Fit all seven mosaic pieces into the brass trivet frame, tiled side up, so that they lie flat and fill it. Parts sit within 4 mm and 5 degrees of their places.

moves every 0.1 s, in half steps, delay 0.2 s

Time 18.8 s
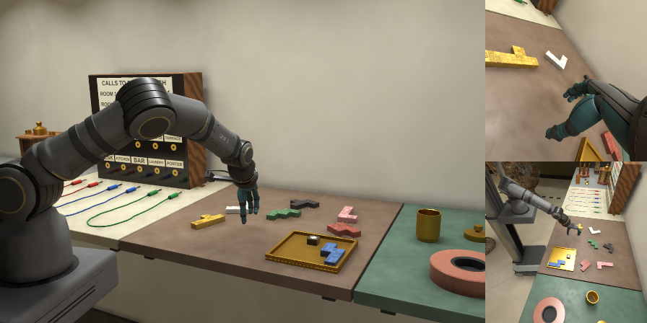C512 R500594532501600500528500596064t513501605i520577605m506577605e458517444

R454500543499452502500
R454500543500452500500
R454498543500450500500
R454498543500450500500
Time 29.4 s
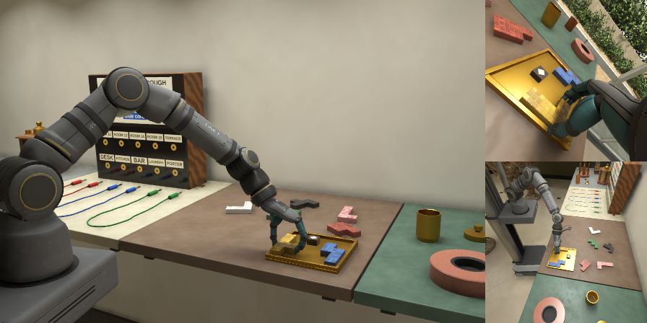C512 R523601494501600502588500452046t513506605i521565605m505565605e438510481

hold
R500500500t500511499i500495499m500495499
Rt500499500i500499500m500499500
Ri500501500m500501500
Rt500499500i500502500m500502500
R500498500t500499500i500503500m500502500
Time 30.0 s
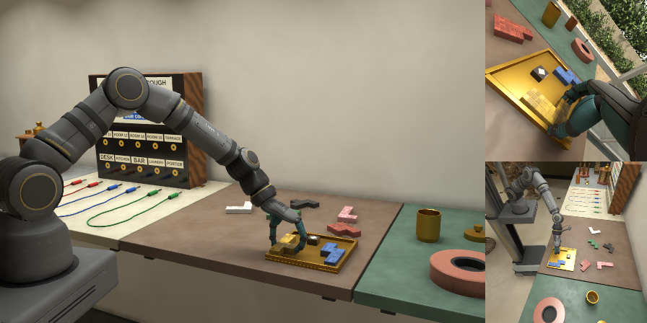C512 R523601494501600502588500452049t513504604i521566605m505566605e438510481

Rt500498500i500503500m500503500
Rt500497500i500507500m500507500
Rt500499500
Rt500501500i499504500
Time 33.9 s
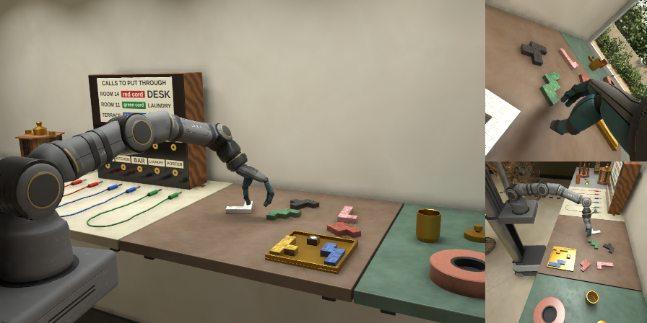C512 R508594556500600500597500477038t513514604i520564605m505564605e435534498

R500500500 B506496496
B516489487
B529480477
B539472469
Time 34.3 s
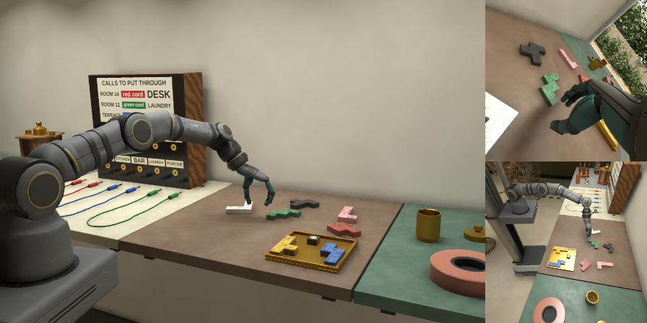C512 R515593556500600500597500475038t513514604i520564605m505564605e439534499

B547467464
B550464461
B550464460
B546466463
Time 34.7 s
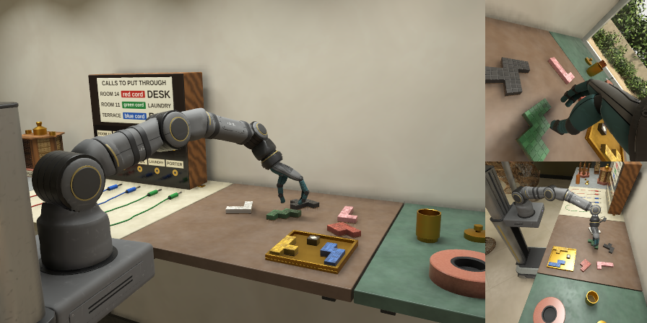C512 R542594558500600500594500466038t513514604i520564605m505564605e463534508

B539472469
B530479477
B518488486
hold
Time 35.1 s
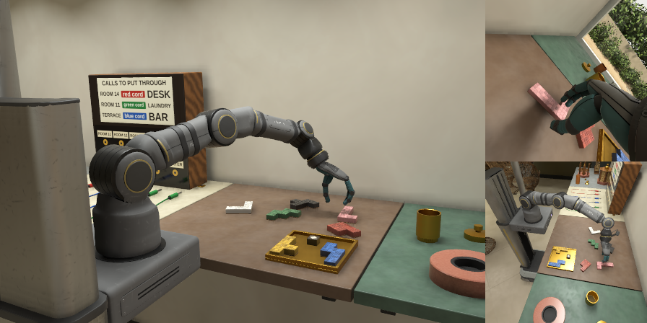C512 R570594556500600500591500458038t513514604i520564605m505564605e486534513

hold
hold
hold
hold
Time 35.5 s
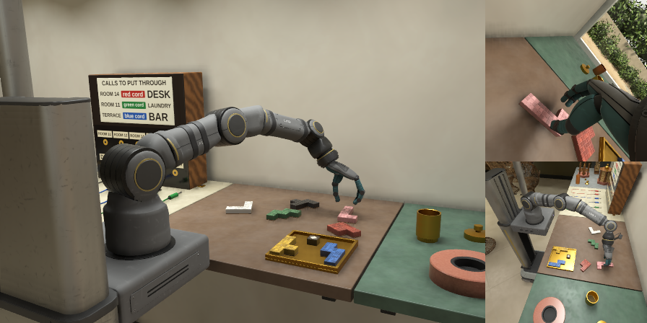C512 R572594555500600500590500457038t513514604i520564605m505564605e488534514

hold
hold
R499512502
R501524504
R500534506
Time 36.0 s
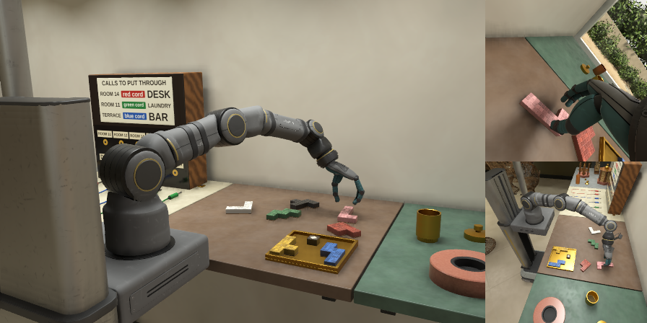C512 R572594556500600500590500457038t513514604i520564605m505564605e489534514

R502536509
R500532506
R501530502t500503500i500497500m500497500
R500524500t500505500i500498500m500498500
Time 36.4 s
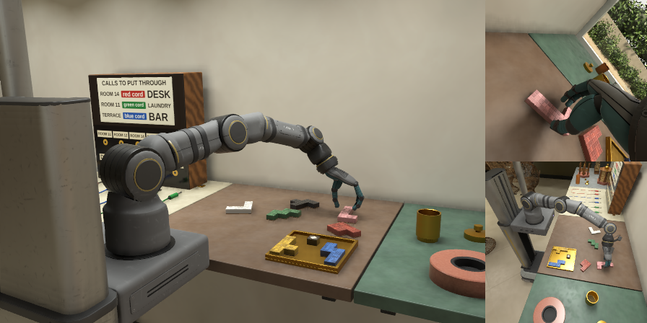C512 R572600557500600500590500457038t513514604i520564605m505564605e489539514

R500518500t500502500
R500512500t500506499i500497499m500497499
Rt500500499i500499500m500499500
Rt500499500
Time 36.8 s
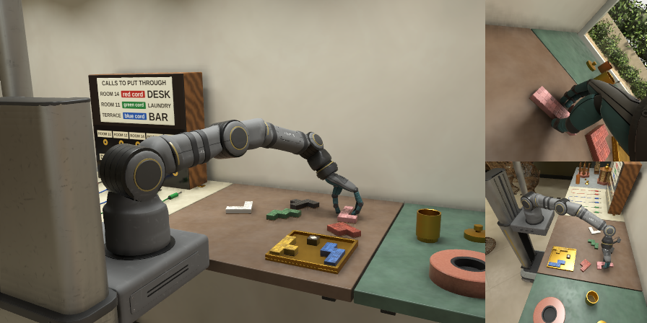C512 R572604557500600500590500457030t513519604i520561605m505561605e489542515

Rt500501501i500499501m500498501
Rt500503500i500496500m500496500
Rt500504500i500495500m500495500
Rt500505500i500494500m500495500
Rt500499500i500495500m500495500
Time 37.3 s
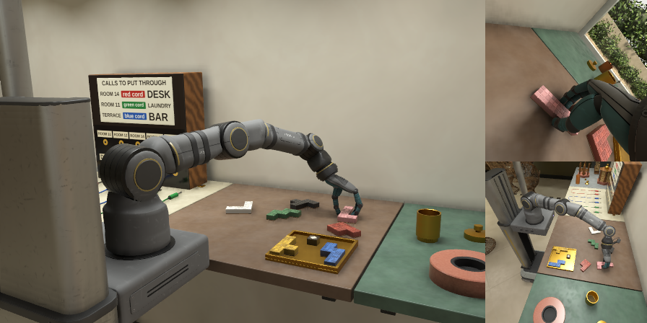C512 R572604557500600500590500457027t513519604i520559605m505559605e490542515

Rt500499500i500499500m500499500
Rt501508498i500497499m500497499
Rt502518495i499494498m500495497
Rt502522493i499491497m499492496
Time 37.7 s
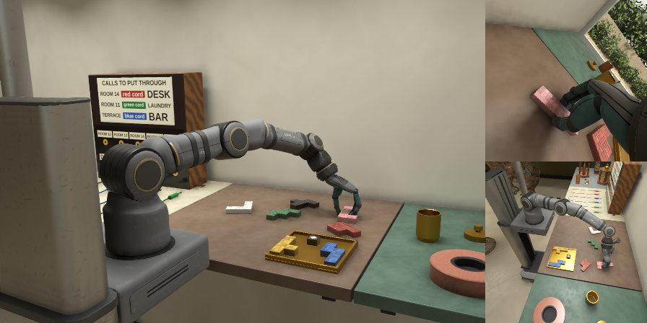C512 R572604557500600500590500457024t513519605i520555606m505555606e490542515

hold
Ri499490497m499490497
hold
hold
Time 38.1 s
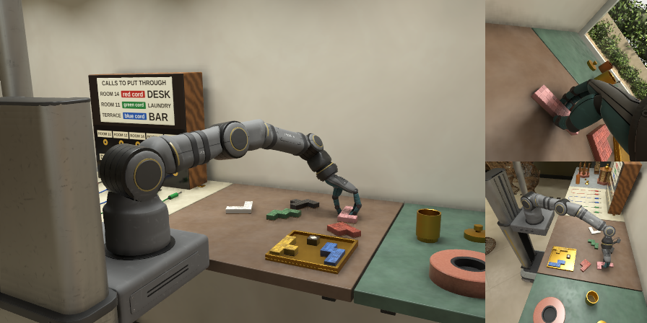C512 R572604557500600500590500457020t513522604i520555605m505555605e490542515

hold
R500488500
R501476498500498500500
R498460493500496500500
R492450483500490500500
R483448466500480500500
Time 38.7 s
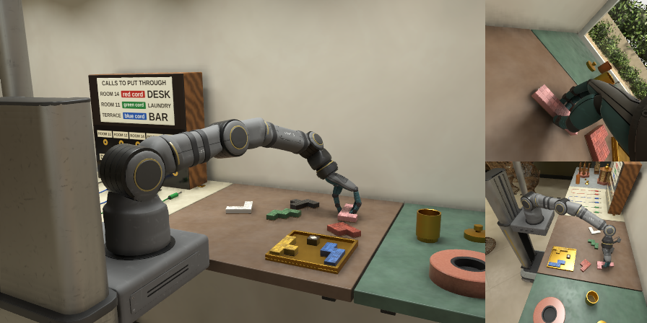C512 R572601557500600500591500458020t513523604i520555605m505555606e489539515

R472456446500470500500
R462472431500462500500
R456488421500456500500
R455498418499454502500
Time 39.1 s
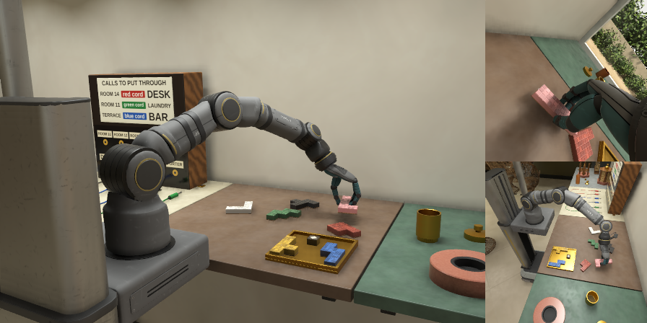C512 R568593548501600500597499474020t513523604i520555605m505555606e484519511

R454502416499452502500
R454502416499452502500
R454500416499452502500
R455500418499452502500
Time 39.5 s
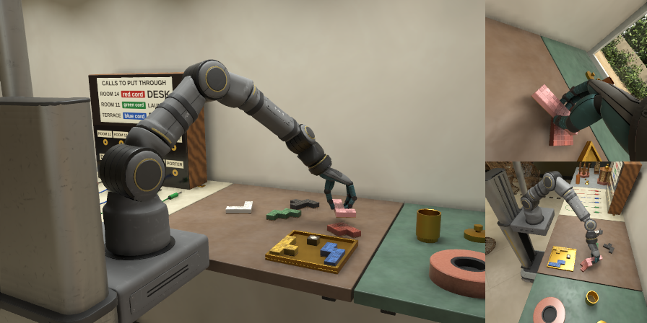C512 R562593536500600500600500498020t513523604i520555605m505555606e478503501

R455500418499452502500
R457500419500452500500
R457500419500454500500
R458500423500456500500
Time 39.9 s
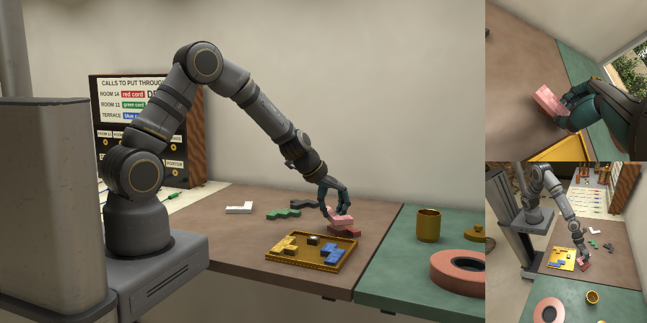C512 R554594522500600500597500526020t513523604i520555605m505555606e476495488

R461500428499458502500
R462500431499458502500
R464500431500460500500
R464498429500458500500e493526346
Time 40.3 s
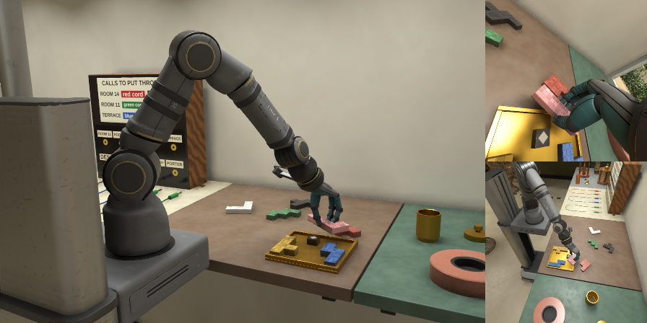C512 R546594508500600500586501552020t513523604i520555605m505555606e477492468

R463496427502456501500e483544337
R462496424502454501500e473562330
R460496422502452501500
R462496422502454501500
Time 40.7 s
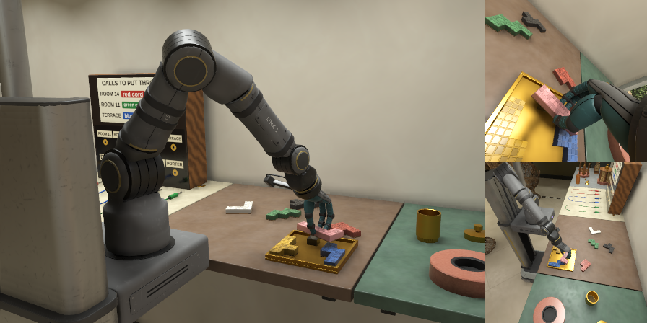C512 R540594498500600499572501569020t513523604i520555605m505555606e475497442

R465502427502458501500
R470508439502464501500t501519494m500490495
R479510458500474500500
R488508478500484500500
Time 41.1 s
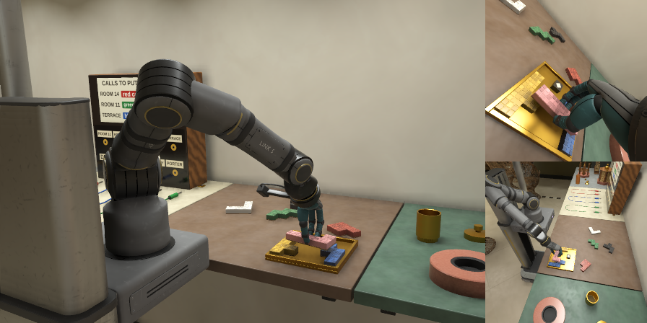C512 R534594485500600500553500585020t513523604i520555605m505555605e467511420

hold
R499502498
hold
hold
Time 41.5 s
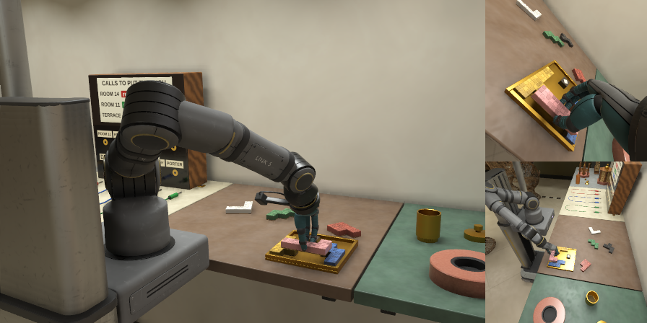C512 R533596482500600500547499588020t513522604i520555605m506555605e465515417

hold
hold
hold
R501500502
R501502504
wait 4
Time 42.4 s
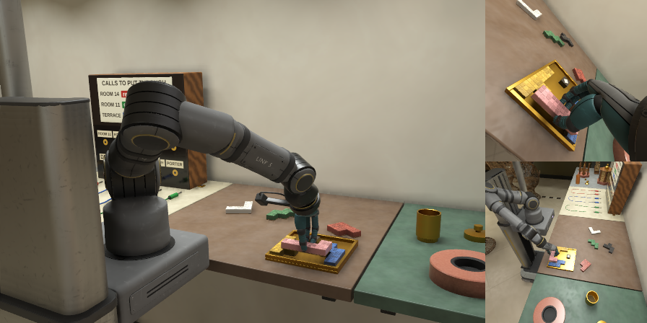C512 R533596482500600500547500588020t513522604i520555605m506555605e466515417

R498500501
R496504501499502498500
R495506503499504498500
R496508501
R499508502
R499510502
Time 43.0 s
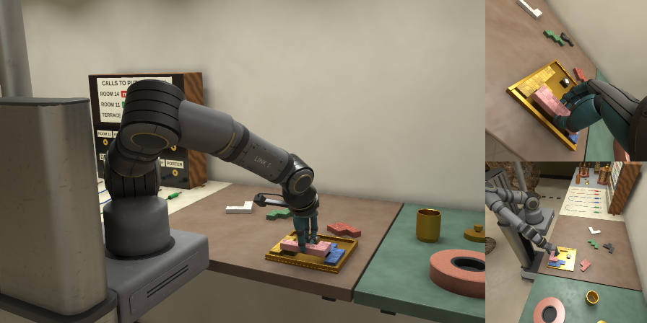C512 R532597482501600500548500588020t513522604i520555605m506555605e465514417

R501510502
R499510502i498489497
R499510502
R499510502
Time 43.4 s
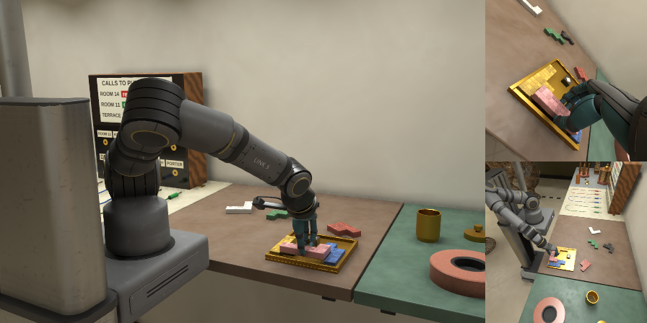C512 R532599482501600500549500587020t513522604i520555605m506555605e466515417

R501510502
R502510501
hold
hold
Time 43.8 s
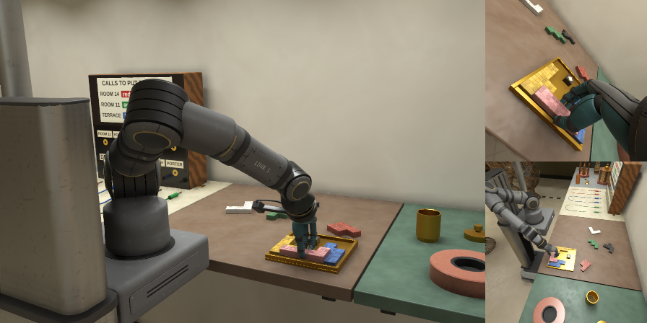C512 R532600483501600500549500587020t513522604i520555605m505555605e467515417

R499500502
hold
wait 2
Rt501512497i499494498m500494498
Rt500502500i500499500m500499500
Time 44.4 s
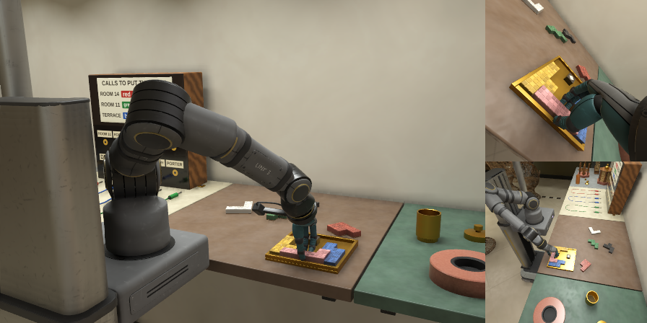C512 R532601482501600500549500587020t513522604i520555605m506555605e467515417

Rt500499500i500501500m500501500
Rt500499500i500502500m500502500
Rt500499500i500502500
R501500502t500498500i500502500m500502500
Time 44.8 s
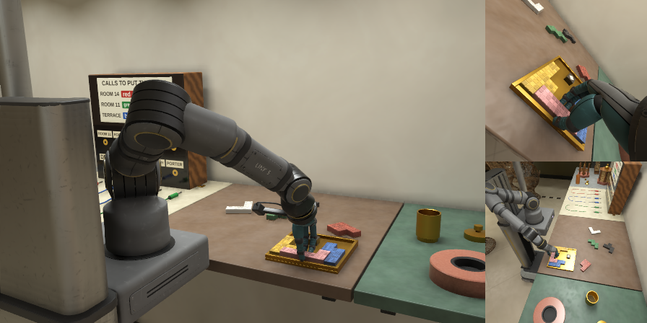C512 R532601482501600500549500587024t512520604i520557606m506557605e467515417

Rt500496500i500504500m500504500
Rt500497500
Rt500499500
hold
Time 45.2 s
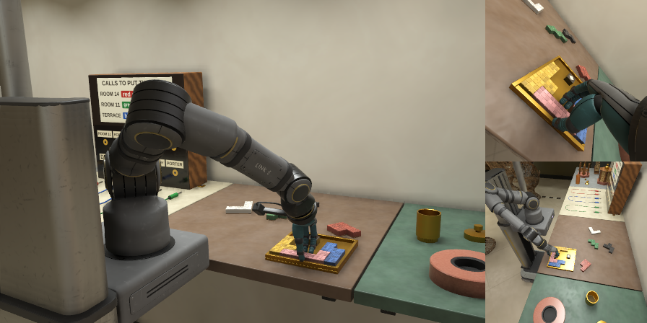C512 R532601483501600500549499587031t512517604i520561606m506561605e467515418

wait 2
R500492500
R499482502
R503468505500502500500
R507462510500504500500t500498500i500502500m500502500
R521468529500512500500t500492500i500508500m500508500
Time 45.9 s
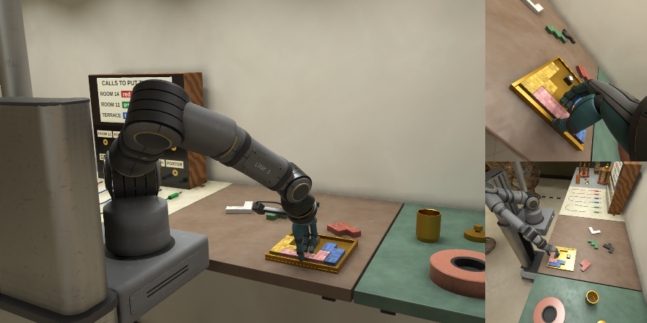C512 R532600483501600500549499587031t512517604i520561606m506561605e466514418

R537480552500522500500t500487500i500513500m500513500
R556492581500534500500t500486500i500514500m500514500
R570498602500542500500
R579500615500546500500
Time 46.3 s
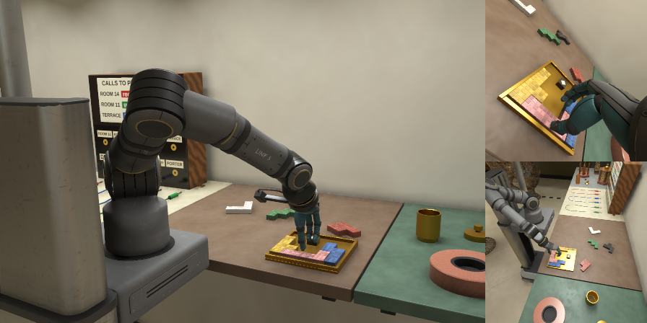C512 R535595488501600500555500583050t512508605i520571606m506571606e471507426

R584496618500548500500
R584496618501548498500
R583496616501548498500
R577502608501544496500e525506664
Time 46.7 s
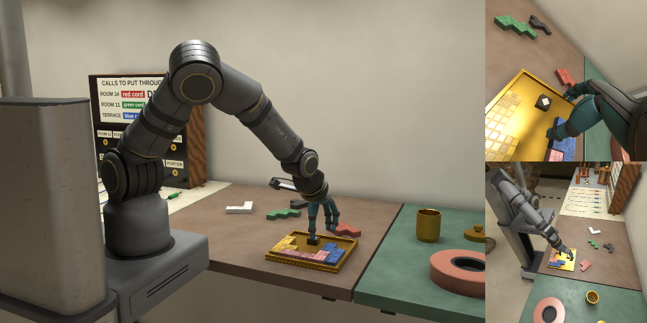C512 R548596505499600499575501566063t512501604i520577606m506577605e483498454

R570506597501540496500
R550512573501530498500
R532512547499520498500
R517510522
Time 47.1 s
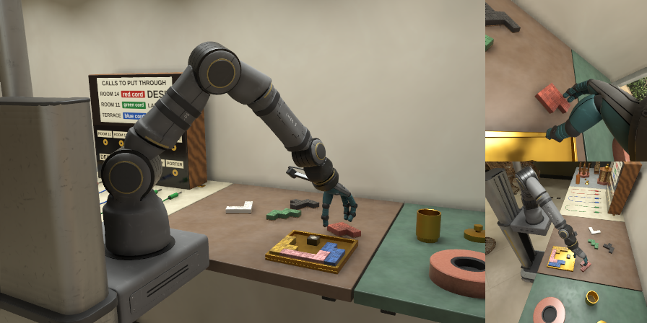C512 R560596523500600500589500546064t512501604i520577606m506577605e487500478

hold
hold
hold
hold
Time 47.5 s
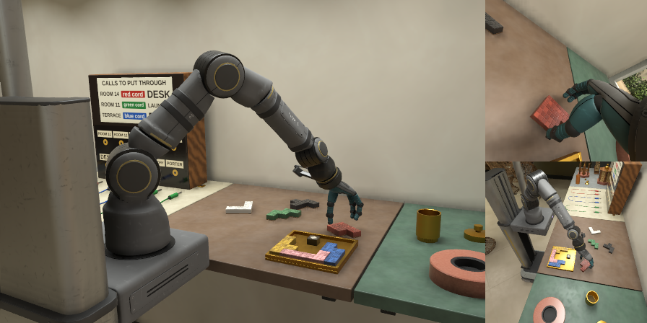C512 R563598527500600500591500540064t512501604i520577606m506577605e487502483

hold
hold
R501500498
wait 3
R498510499
R499518498501500502500
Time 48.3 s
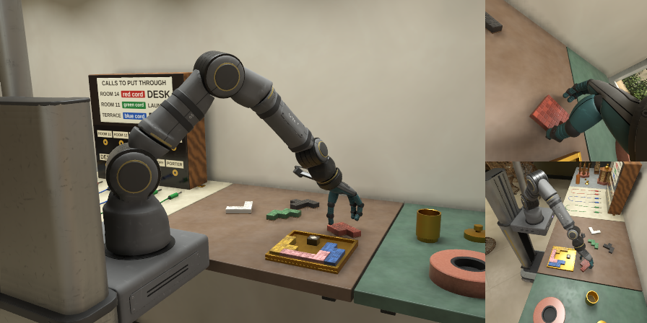C512 R563598527501600500591500540064t512501604i520577606m506577605e487502483

R499526498
R501526498t501503500i500499500m500497500
R500522500500500500500i500501500m500499500
R499518502t501510500i500497500m500496499
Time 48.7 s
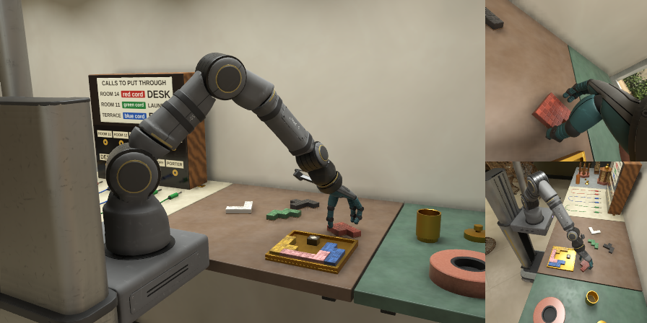C512 R563601527499600500591500540063t512501604i520577606m506577606e489503484

R499512502t500501500m500499500
Rt500507500m500496500
Rt500497500m500501500
Rt500502500m500498500
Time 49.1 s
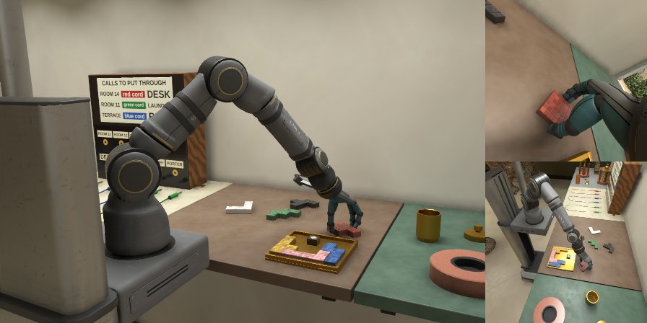C512 R563604527500600500591500540055t513507604i520575606m506574605e489504485

Rt500499500i500497500m500495500
Rm500495500
Ri500497500m500495500
Ri500497500m499500500
Ri500496500m500501500
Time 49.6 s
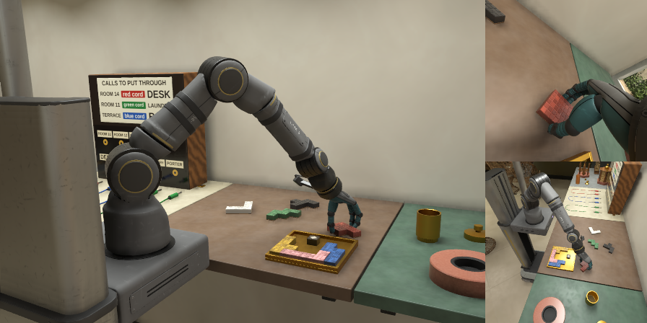C512 R563604527500600500591500540051t513507605i520572606m506570605e489504485

hold
Ri500496500
Rt500504500i500499500m500498500
Rt500513499i500496499m500494499
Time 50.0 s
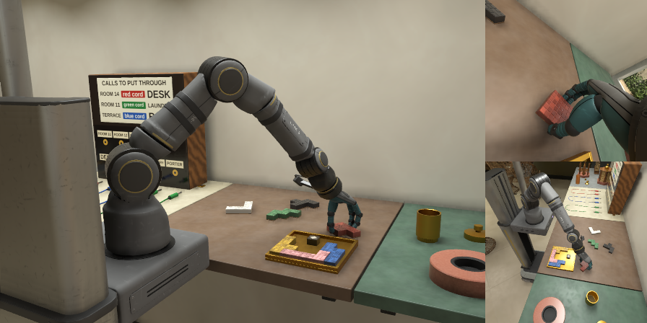C512 R563604527500600500591500540050t513506605i520569606m506570605e489504485

Rt501521498i499492499m500490498
Rt501521497i499490499m500490498
Rt501521497i499488499m499488498
hold
Ri499488498
Rt502522496
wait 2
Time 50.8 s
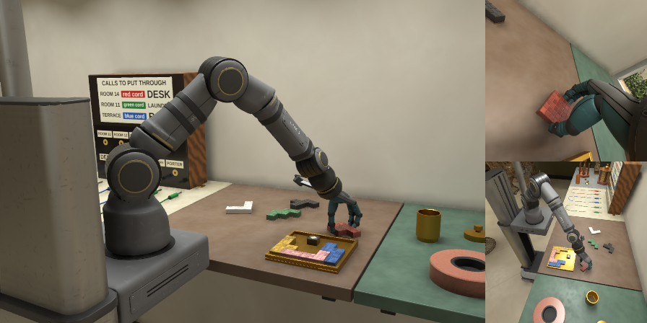C512 R563604527500600500591500540046t513509605i520567605m505568605e489504485

R500488500
R500478500
R495460496500496500500
R488450492500492500500
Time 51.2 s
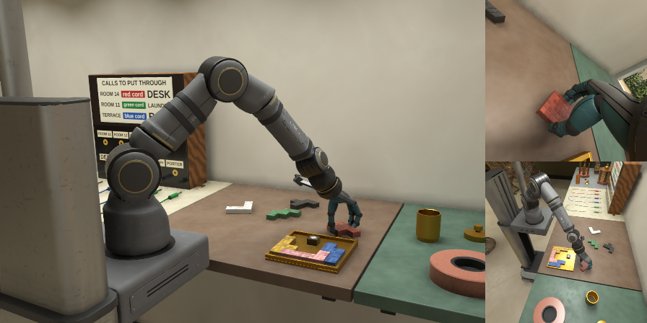C512 R563602527500600500591500541046t513509605i520567605m505567605e489504485

R472450488500482500500
R458460481500472500500
R445476476500464500500
R439488472500458500500
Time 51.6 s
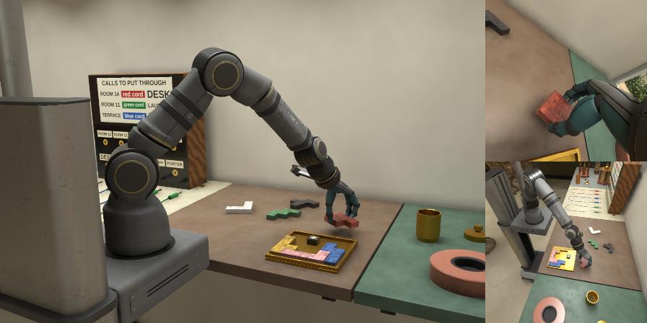C512 R559595525500600500588500548046t513509605i520567605m505567605e486499477

R436496471500456500500
R434498470500456500500t500522496
R434500470500456500500
R436500471500456500500
